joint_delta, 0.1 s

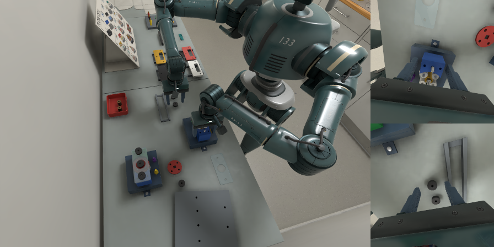R joints 90 46 -107 115 -98 74 0, 397 -173 37, 0 0 -100, 94 -34 0, 59. L joints 83 26 -90 105 83 -89 -31, 410 60 81, 0 1 -100, 94 -35 0, 68. Torso joints 410. Base. Camera 713 322 711, -35 -44 -83, -82 56 4

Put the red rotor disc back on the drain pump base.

L504500504501505496500500 B500500500
